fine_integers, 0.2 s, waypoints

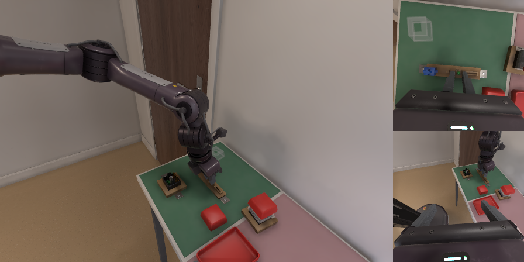R 359 -138 220, 12 75 -65, 99 -7 10, 110. L 590 154 39, 31 6 -95, 20 -98 0, 18. Camera 373 -240 529, 32 76 -56, 93 -37 2
35937,-13835,22020,-17706,-17362,-9115,11000,58967,15419,3937,-30592,-3078,-4912,1771

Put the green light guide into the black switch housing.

35918,-13841,22029,-17708,-17372,-9126,11000,58934,15443,3841,-30590,-3074,-4921,1771
